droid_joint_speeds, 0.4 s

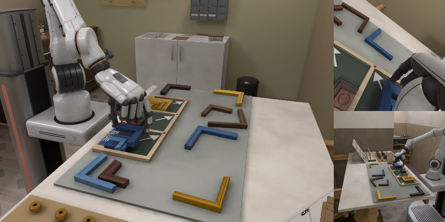R joints 41 -19 137 26 43 -73, 421 -185 65, 0 0 -100, 100 -7 0, 64, tips 21 9 177, 21 124 178, 9 64 89, -15 61 80, -31 59 72. Torso joints 389. Base. Camera 767 -878 472, -28 86 -42, 95 31 0

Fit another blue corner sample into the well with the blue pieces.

[-0.01, 0.01, 0.00, 0.01, -0.02, 0.00, 0.64, 0.000, 0.000, 0.000, 0.000, 0.000, 0.000, 0.000, 0.000, 0.000, 0.000, 0.000, 0.000, 0.000, 0.000, 0.000, 0.000, 0.000, 0.000, 0.000]
